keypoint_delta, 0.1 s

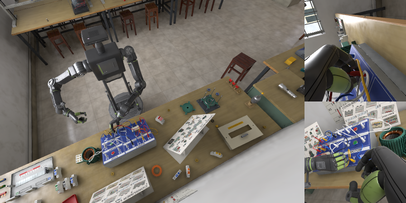R -594 1048 483, 86 44 28, 32 -3 -95, 12, tips 17 28 106, 17 66 108, 6 43 74, -10 40 66, -22 40 60. L -370 1157 389, 7 53 -84, 100 -5 5, 0, tips 14 -42 123, 22 -61 126, 5 -48 125, -13 -48 122, -27 -50 109. Base. Camera 2018, -4 86 51, 100 4 0

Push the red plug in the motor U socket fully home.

R500500499502500496499501505t500500500i500500499m500500500r500500500l500500500 L501509499502502501502502501t504482493i499514496m500504498r500499500l500500500 B500500500
